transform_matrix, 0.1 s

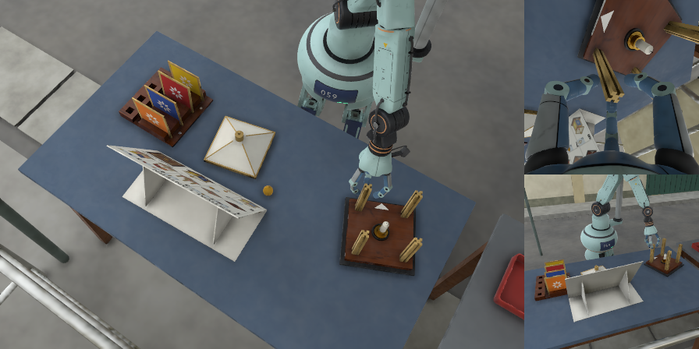R 430 172 169, 31 4 -95, 94 15 31, 41, tips 0 -28 146, 25 15 147, -25 14 147. Base. Camera 1073 67 1404, -43 -14 -89, -31 95 0
matrix: -0.156 0.939 0.307 0.430 0.988 0.150 0.044 0.172 -0.005 0.310 -0.951 0.169; gripper: 0.041; thumb: 0.000 -0.028 0.146; index: 0.025 0.015 0.147; middle: -0.025 0.014 0.147
base: 0.000 0.000 0.000

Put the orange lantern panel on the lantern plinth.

matrix: -0.156 0.941 0.299 0.429 0.988 0.149 0.046 0.165 -0.001 0.303 -0.953 0.198; index: 0.024 0.015 0.147; middle: -0.024 0.015 0.147
